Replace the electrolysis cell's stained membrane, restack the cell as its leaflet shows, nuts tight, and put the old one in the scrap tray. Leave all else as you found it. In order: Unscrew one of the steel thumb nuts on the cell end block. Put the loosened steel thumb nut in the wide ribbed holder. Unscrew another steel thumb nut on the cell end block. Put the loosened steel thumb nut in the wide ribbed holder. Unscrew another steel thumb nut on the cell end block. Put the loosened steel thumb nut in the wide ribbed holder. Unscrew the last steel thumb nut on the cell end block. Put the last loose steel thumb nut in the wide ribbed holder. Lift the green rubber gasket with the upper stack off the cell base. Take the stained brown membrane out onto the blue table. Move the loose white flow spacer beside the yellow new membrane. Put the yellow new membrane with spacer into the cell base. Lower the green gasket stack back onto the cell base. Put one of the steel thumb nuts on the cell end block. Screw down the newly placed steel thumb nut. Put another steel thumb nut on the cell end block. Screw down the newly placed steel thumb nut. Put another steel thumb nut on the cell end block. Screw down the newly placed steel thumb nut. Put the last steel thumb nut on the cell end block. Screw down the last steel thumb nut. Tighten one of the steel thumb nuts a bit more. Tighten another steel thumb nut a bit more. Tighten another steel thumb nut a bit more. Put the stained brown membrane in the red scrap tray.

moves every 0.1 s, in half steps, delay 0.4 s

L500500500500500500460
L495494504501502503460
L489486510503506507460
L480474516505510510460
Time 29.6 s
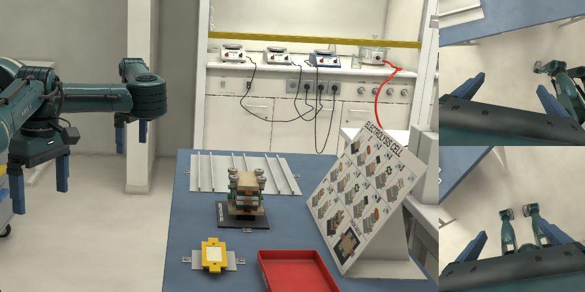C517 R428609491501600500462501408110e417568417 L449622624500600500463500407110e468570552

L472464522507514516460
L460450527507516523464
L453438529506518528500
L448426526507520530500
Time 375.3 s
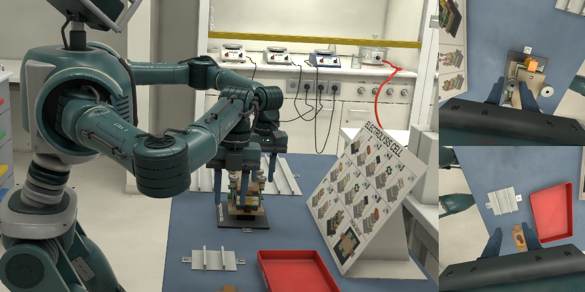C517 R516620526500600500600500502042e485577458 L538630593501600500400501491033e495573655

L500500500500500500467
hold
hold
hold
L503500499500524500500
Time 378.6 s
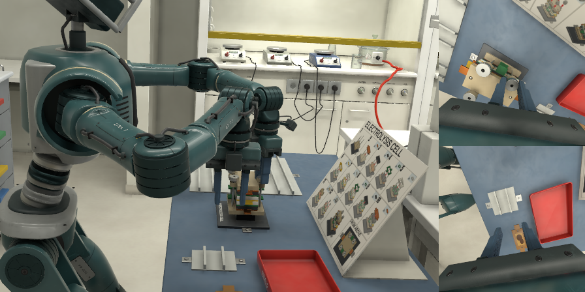C517 R516620526500600500600500502042e485577458 L538631593501600500522500403025e495574655

L503500499500548500500
hold
hold
L503500499500502500514
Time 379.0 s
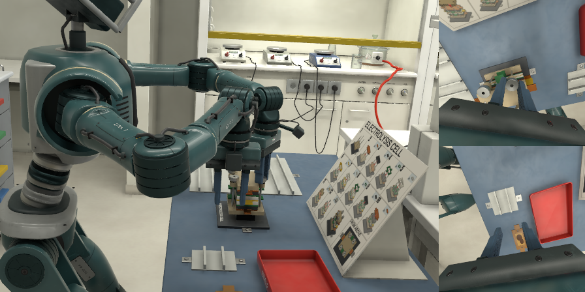C517 R516620526500600500600500502042e485577458 L538631593501600500443501418025e495574655

L503500499500502500508
L500500500
hold
L499500502500492500500
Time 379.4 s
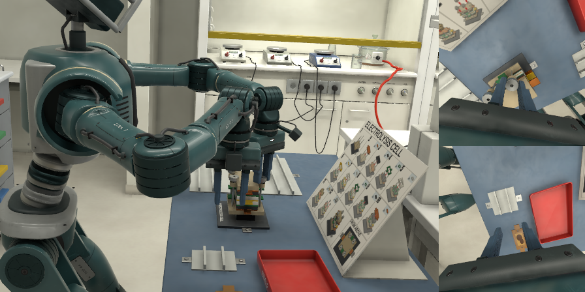C517 R516620526500600500600500502042e485577458 L538631593501600500427501431025e495574655

L500500500500454500500
L500502500500410500500
L500500500500388500500
L500500500500384500500
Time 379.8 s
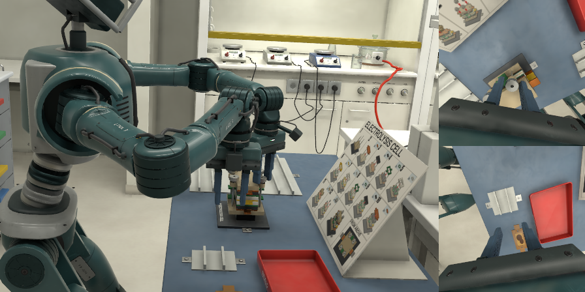C517 R516620526500600500600500502042e485577458 L539631593501600500427501432033e495574655

L500500500500384500500
L500500500500382500500
L500500500500382500500
L500500500500382500500
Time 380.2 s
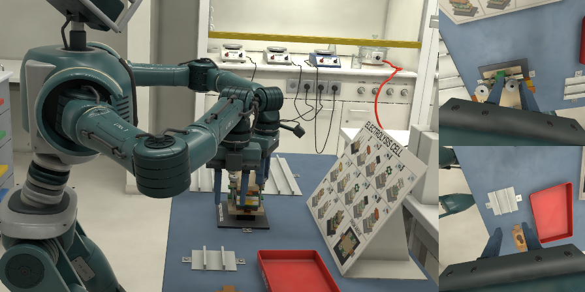C517 R516620526500600500600500502042e485577458 L538631593501600500471501404033e495575655

L500500500500384500500e502494501
L500500500500384500500
L501500498500384500500
L498500499500382500500
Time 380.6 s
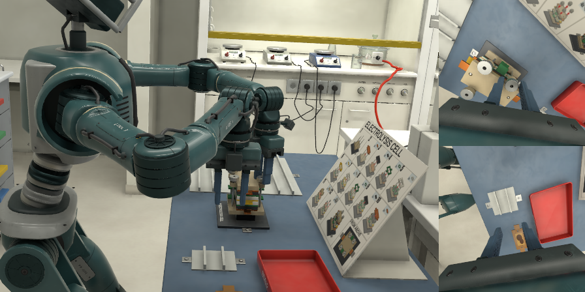C517 R516620526500600500600500502042e485577458 L539631593501600500552500415033e495575655

L498500499500382500500
L500500500500384500500
L500500500500384500500
L500500500500382500500
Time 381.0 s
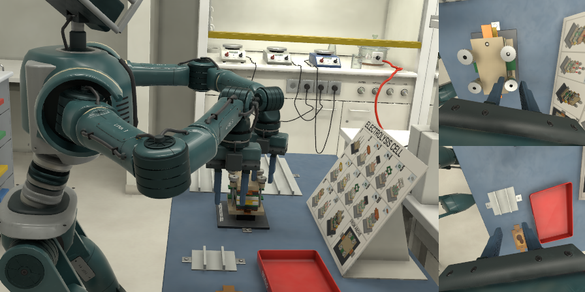C517 R516620526500600500600500502042e485577458 L539631593501600500598499481033e495574655

L500500500500382500500
L500500500500384500500
L500500500500384500500
L500500500500382500500
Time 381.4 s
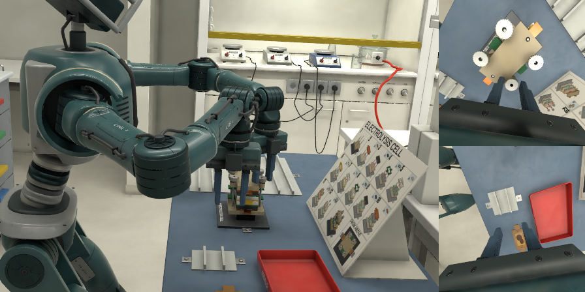C517 R516620526500600500600500502042e485577458 L538631593501600500579500561033e495574655

L500500500500382500500
L500500500502384501500
L500500500502384501500
L500500500500384500500
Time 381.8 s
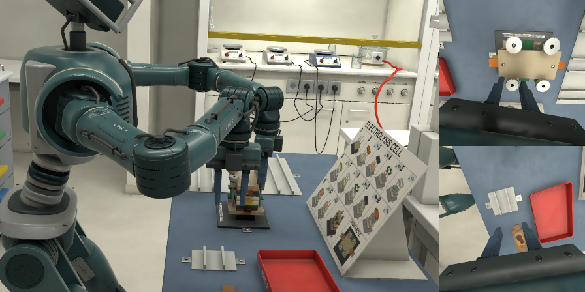C517 R516620526500600500600500502042e485577458 L538631593501600499508501600033e495574655

L499500502500382500500
L499500502500382500500e500492500
L500500500500382500500
L501500498500390500500
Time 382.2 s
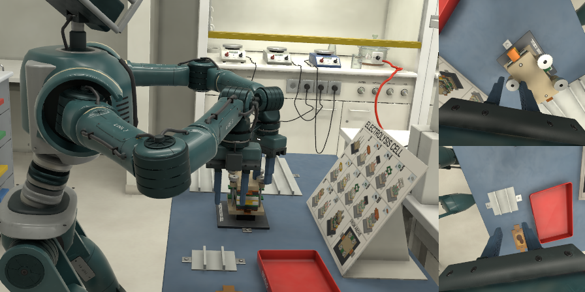C517 R516620526500600500600500502042e485577458 L538631593501600500431501572033e495574655

L500502500500430500500
hold
L500500500500496500500
hold
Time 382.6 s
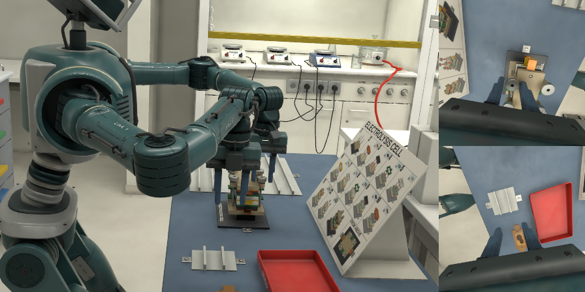C517 R516620526500600500600500502042e485577458 L538631593501600500400501496033e495573655

hold
L500500500500500500467
hold
hold
hold
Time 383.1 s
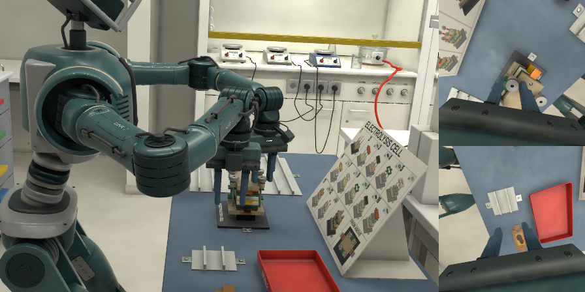C517 R516620526500600500600500502042e485577458 L538631593501600500406501466033e495573655

L502500501500508500500
L502500501500548500500
L502500501500590500500
L502500501500614500500
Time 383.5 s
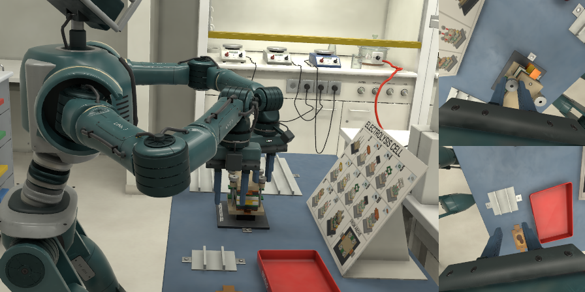C517 R516620526500600500600500502042e485577458 L538631593501600500406501466025e495573655

L502500501500620500500
L502500501500620500500
L502500501500620500500
L502500501500620500500
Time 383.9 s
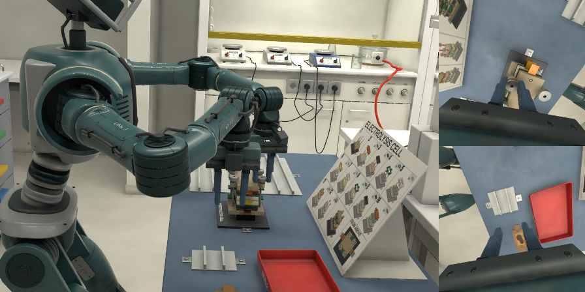C517 R516620526500600500600500502042e485577458 L538631593501600500400501497024e495573655

L503500499500620500500
L503500499500620500500
L503500499500620500500
L503500499500620500500
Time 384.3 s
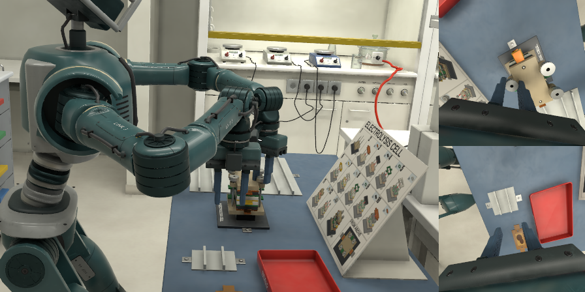C517 R516620526500600500600500502042e485577458 L538631593501600500431501573024e495574655

L503500499500620500500
L503500499500620500500
L503500499498622499500
L503500499498622499500
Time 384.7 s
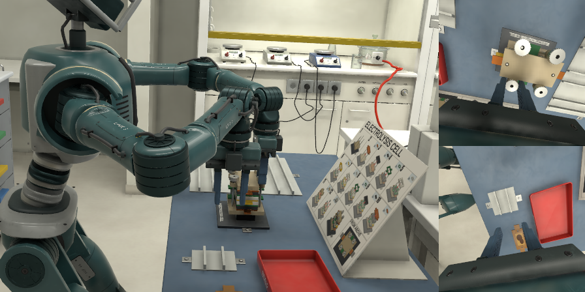C517 R516620526500600500600500502042e485577458 L538631593501600500508500600024e495574655

L503500499500620500500
L503500499500620500500
L503500499500620500500
L501500498500622500500
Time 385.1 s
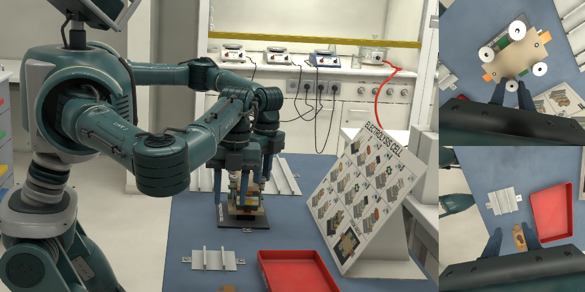C517 R516620526500600500600500502042e485577458 L538631593501600500580499560024e495574655

L503500499500622500500
L503500499500622500500
L501500498500622500500
L501500498498622499500
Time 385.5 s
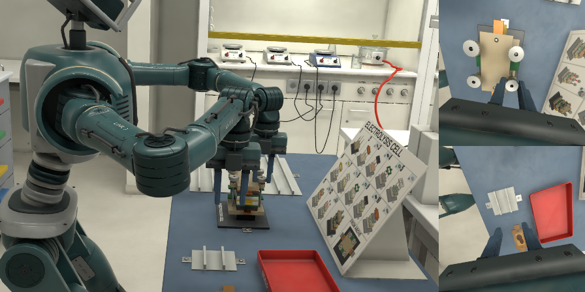C517 R516620526500600500600500502042e485577458 L538631593501600500598499480026e495574655

L501500498500622500500
L500500500500620500500
L500500500500612500500
L500500500500574500500
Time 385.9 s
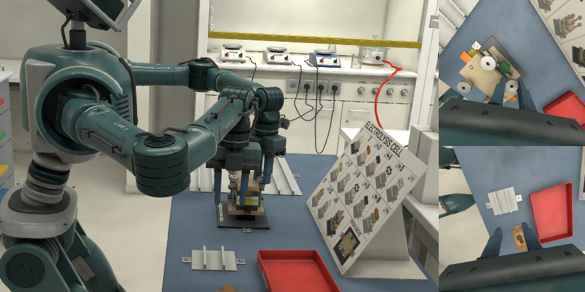C517 R516620526500600500600500502042e485577458 L538631593501600500550500413025e495574655

L500500500500530500500
hold
hold
hold
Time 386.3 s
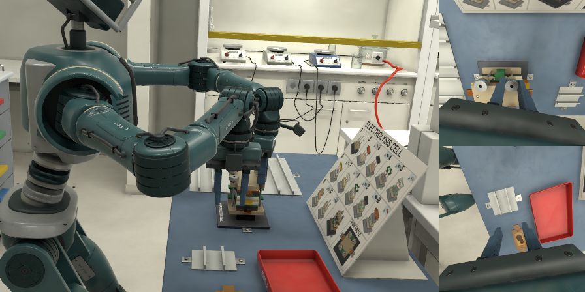C517 R516620526500600500600500502042e485577458 L539631593501600500470500405025e495574655

L499500502500544500500
L499500502500580500500
L500500500500566500500
hold
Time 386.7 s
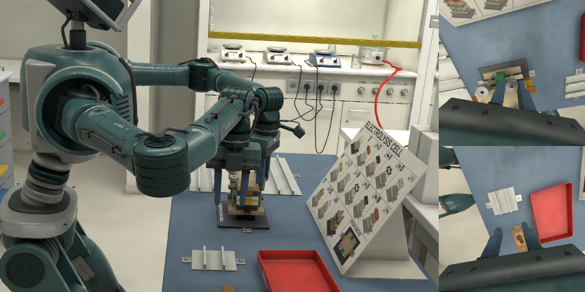C517 R516620526500600500600500502042e485577458 L539631593501600500458500409024e495574655

hold
hold
L502500501500502500514
L502500501500502500508
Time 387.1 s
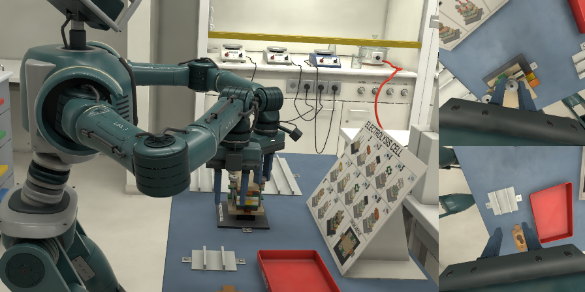C517 R516620526500600500600500502042e485577458 L538631593501600500427501431025e495574655

hold
hold
hold
hold
L498494499500474500510
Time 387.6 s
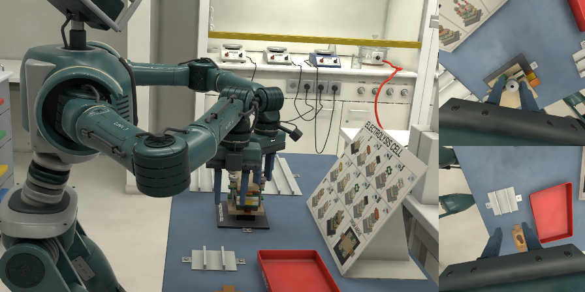C517 R516620526500600500600500502042e485577458 L539631593501600500427501432033e495574655

L498488499500446500500
L500480500500418500500
L500478500500400500500
L499478502500390500500
L496480502502388501500
L490486508502388501500
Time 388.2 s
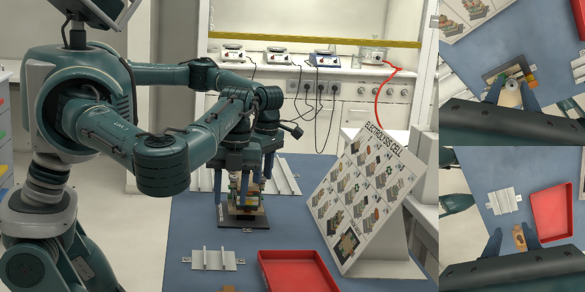C517 R516620526500600500600500502042e485577458 L538630593501600500440500420042e495574655

L485494512500388500500
L483500515500386500500
L482500514500386500500e492490521
Re500502500 L480500513502386501500e491492522
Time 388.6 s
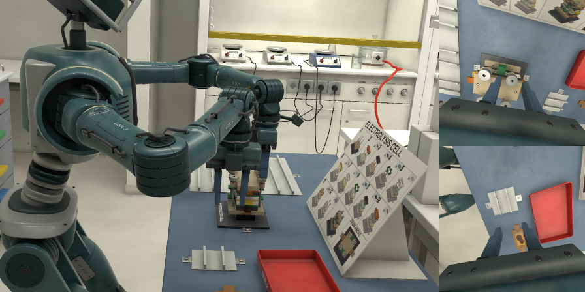C517 R516620526500600500600500502042e485577458 L538625593501600500511500401043e495571655

L480500516502386501500e493494519
L480500516500386500500
L480502516500388500500
L482500514500388500500
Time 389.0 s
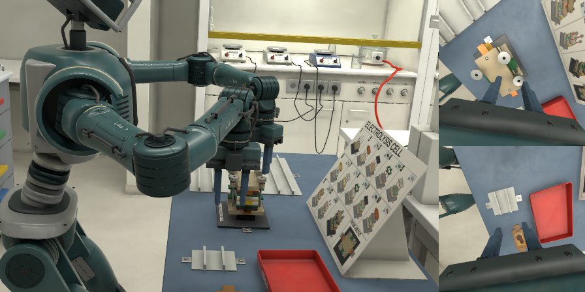C517 R516620526500600500600500502042e485578458 L535625596501600500580500439043e494570659

L482500514500388500500
L482500514500386500500
L482500514500386500500
L482500514502388501500
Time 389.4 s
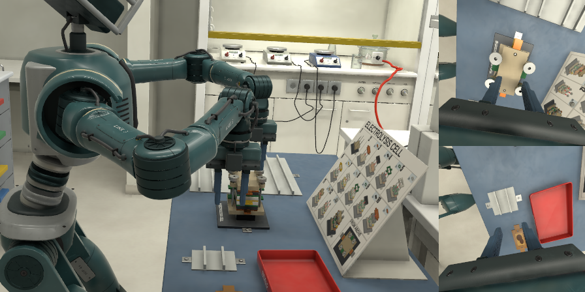C517 R516620526500600500600500502042e485578458 L531625599500600500599500516043e492569664

L480500516502388501500
L482500514500386500500
L482500514500386500500
L482500514500388500500
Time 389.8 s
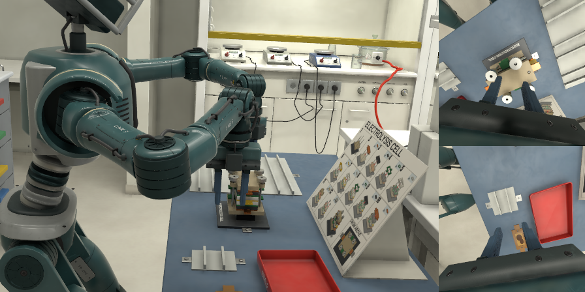C517 R516620526500600500600500502042e485578458 L527625602500600499556500583043e490569668

L482502514502386501500e489488517
L489510510502386501500
L495518504500388500500
L499524502500388500500
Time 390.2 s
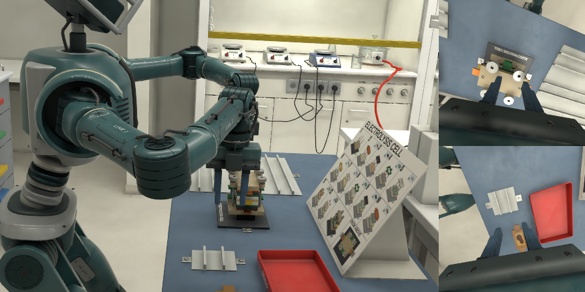C517 R516620526500600500600500502042e485578458 L523625605501600499479501598043e488568673

L499522502500392500500
L500518500500410500500
L500514500500434500500
L500508500500462500500
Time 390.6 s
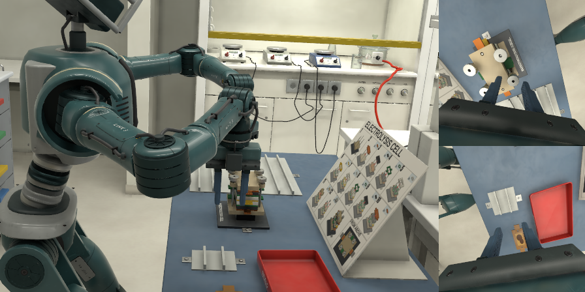C517 R516620526500600500600500502042e485577458 L520627607501600500414501552043e486567675

hold
hold
hold
L500500500500502500460
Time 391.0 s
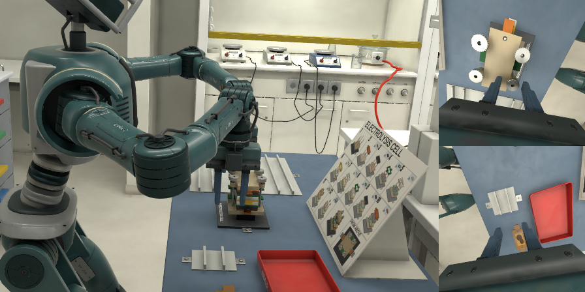C517 R516620526500600500600500502042e485577458 L520631608501600500401501490043e486569675

L500500500500500500460
L500500500500500500461
hold
hold
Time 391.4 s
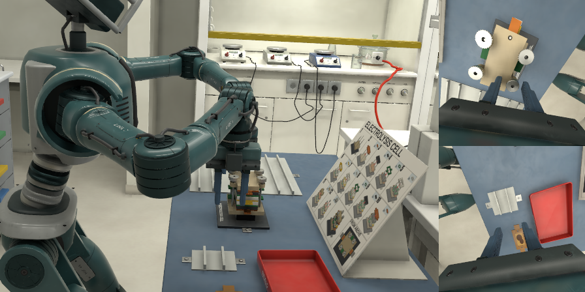C517 R516620526500600500600500502042e485577458 L520631608501600500401501483043e486569675

hold
L504500500500526500500
L504500500500570500500
L504500500500604500500
L504500500500618500500e500498500
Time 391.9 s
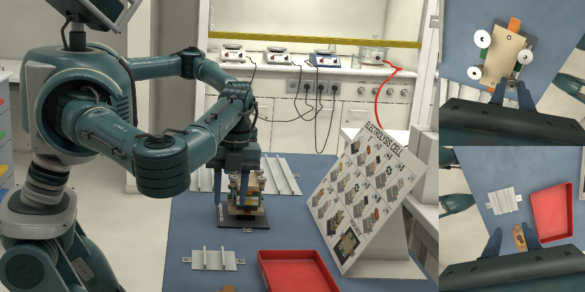C517 R516620526500600500600500502042e485577458 L520631607501600500401501484025e486569675

L504500500500620500500
L504500500500622500500
L504500500500622500500
L504500500498620499500
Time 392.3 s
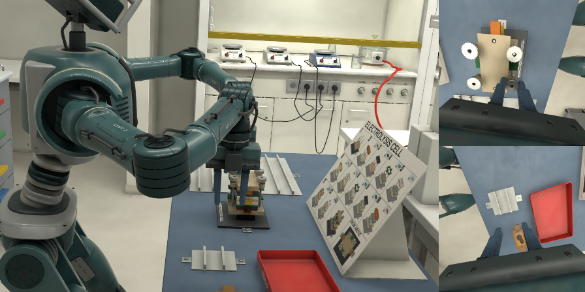C517 R516620526500600500600500502042e485577458 L520631607501600500403501524025e486569675

L506500499498620499500
L506500499498620499500e500500500
L506500499498622499500
L506500499498622499500
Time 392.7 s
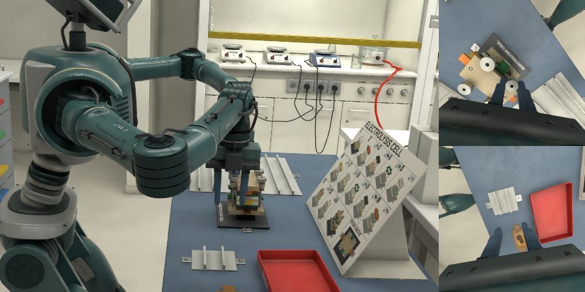C517 R516620526500600500600500502042e485577458 L519631608500600500454500589025e486570675

L506500499498622499500
L506500499498620499500
L504500498498620499500e499498502
L504500498497622501500
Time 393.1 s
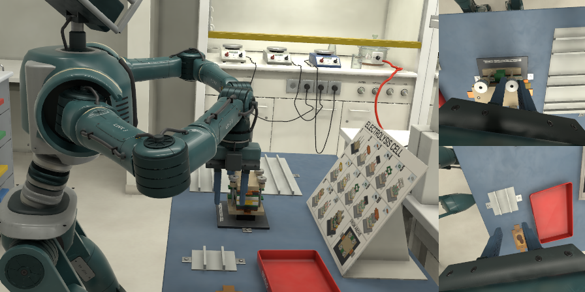C517 R516620526500600500600500502042e485577458 L519631608500600500536500593025e487570675

L504500498497622501500
L504500498497622501500
L504500498498622499500
L503500499500622500500
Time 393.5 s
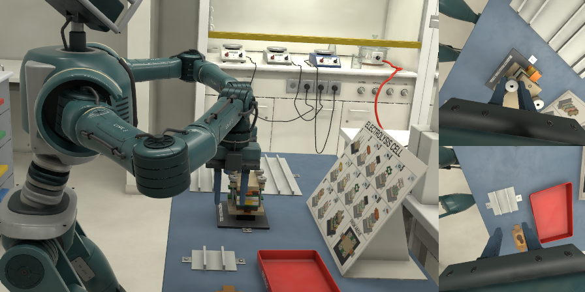C517 R516620526500600500600500502042e485577458 L520631608501600501594499535025e487571675

L503500499500620500500e500496500
L504500498500622500500
L502500497498622499500
L501500498498622499500
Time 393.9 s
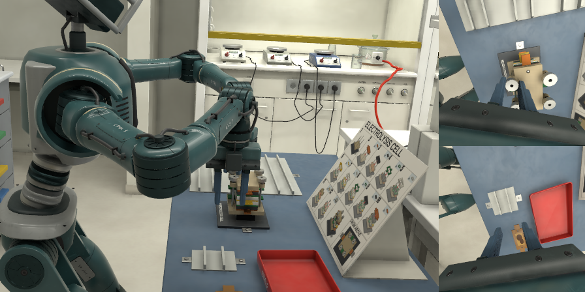C517 R516620526500600500600500502042e485577458 L520631608500600500588500453025e486571675

L501500498500622500500
L501500498500620500500
L500500500500596500500
L500500500500550500500
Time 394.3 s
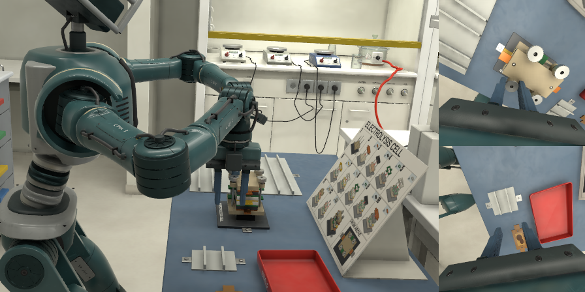C517 R516620526500600500600500502042e485577458 L520631608501600500524500403026e487571675

hold
L499500502500506500500
hold
hold
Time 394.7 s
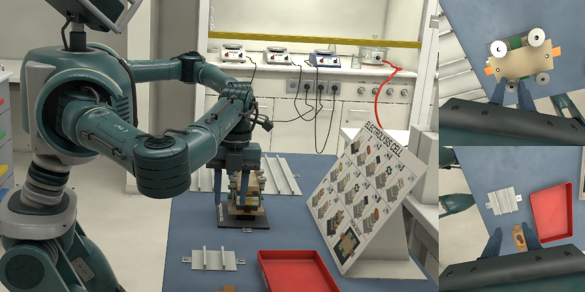C517 R516620526500600500600500502042e485577458 L520631607501600500447500415025e487572675

L499500502502544501500e500494500
L499500502502580501500
L502500501500564500500
L502500501500526500500
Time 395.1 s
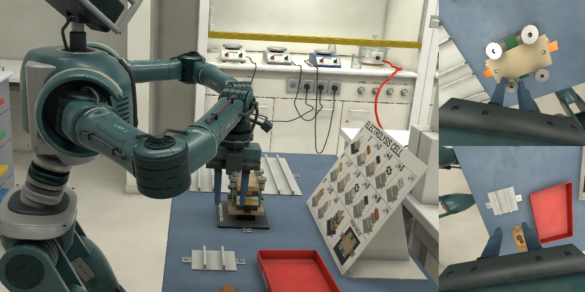C517 R516620526500600500600500502042e485577458 L520631607501600500442500418024e486572675

hold
hold
L502500501500500500514
L502500501500500500509
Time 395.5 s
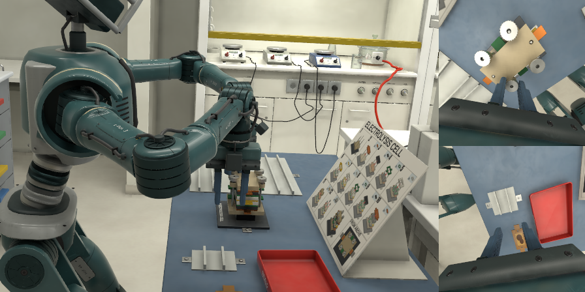C517 R516620526500600500600500502042e485577458 L520631607501600500417501444025e487572675

hold
hold
hold
hold
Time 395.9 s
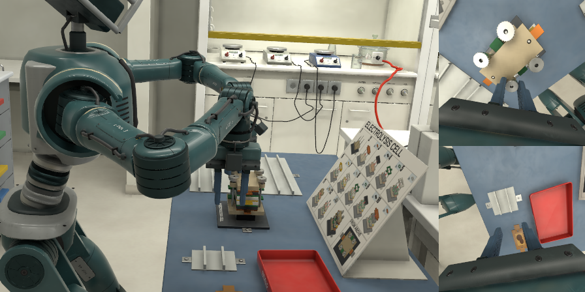C517 R516620526500600500600500502042e485577458 L520631607501600500416500446027e487572675

L500494500500476500509
L500490500500448500500
L500486500500418500500
L500484500500400500500
L500480500500390500500e498480499
Re498498499 L500480500500388500500e499478497
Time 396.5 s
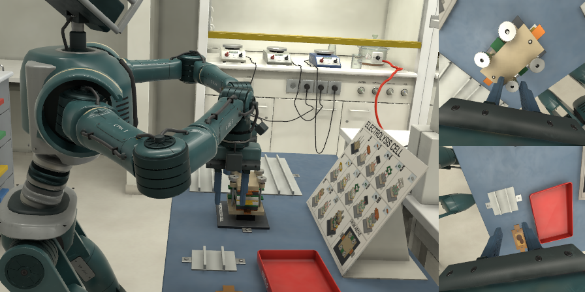C517 R516620526500600500600500502042e485577458 L520631607501600500419500441036e487572675

L503484499500386500500e500488500
L507488500500386500500e502492497
L513496501502388501500
L519498500502388501500
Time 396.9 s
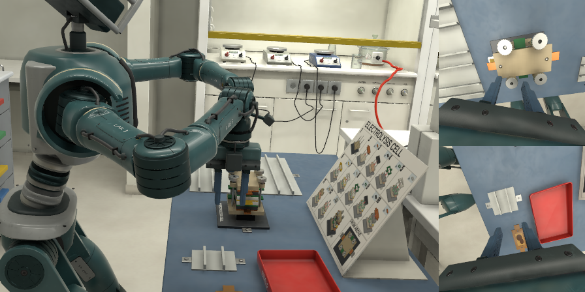C517 R516620526500600500600500502042e485578458 L520627608501600500473500404042e486570675

L519498500502388501500
L518500502500386500500
L519500500500388500500
L519500500500388500500
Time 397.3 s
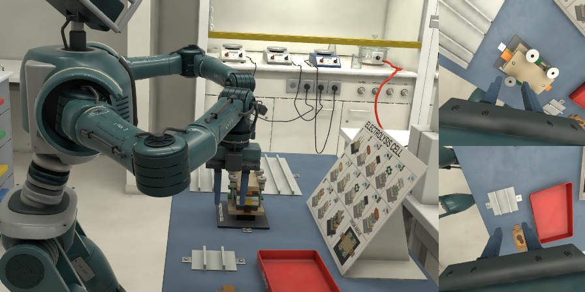C517 R516620526500600500600500502042e485577458 L522625608500600500551500414042e487567674

L519500500502386501500e505488489
L519500500502386501500
L522500499501388498500
L519500500501388498500
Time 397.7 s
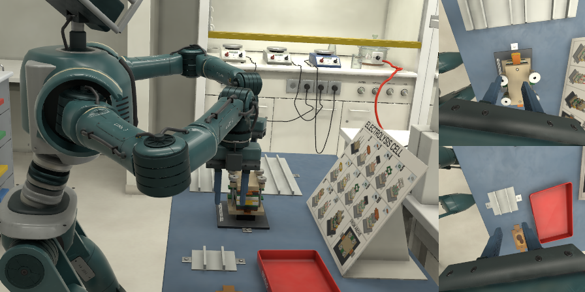C517 R516620526500600500600500502042e485577458 L526625608500600500597500478042e488567673

L519500500500388500500
L519500500500386500500
L521500501500386500500
L521500501501388498500
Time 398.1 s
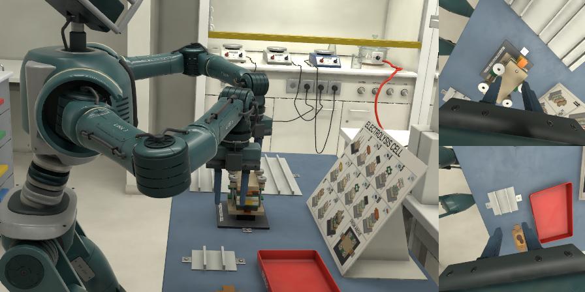C517 R516620526500600500600500502042e485577458 L530625608499600500583501556042e489565671

L519500500503388499500
L519500500502388501500
L516502501500388500500e505490489
L512508500501388498500e503490492
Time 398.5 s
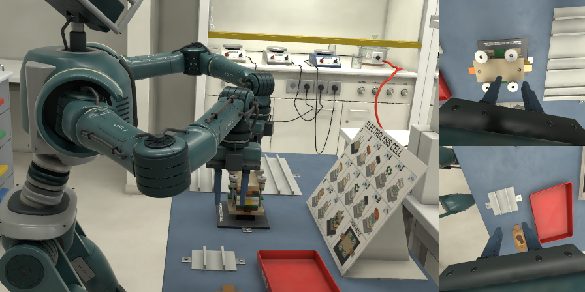C517 R516620526500600500600500502042e485577458 L534625608500600499516501599042e489565669

L506514502501386498500e500492496
L502518501500386500500
L500518500499388502500
L500518500500392500500
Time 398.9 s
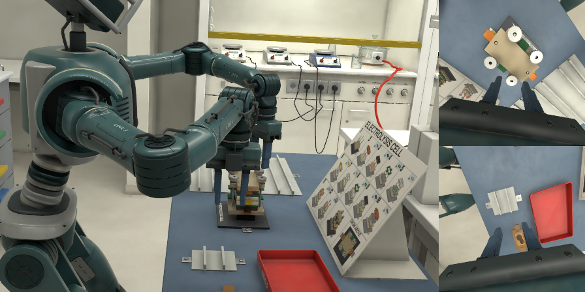C517 R516620526500600500600500502042e485577458 L538625608500600499440501580042e490564667

L500516500500410500500
L500512500500434500500
L500506500500464500500
L500502500500486500500
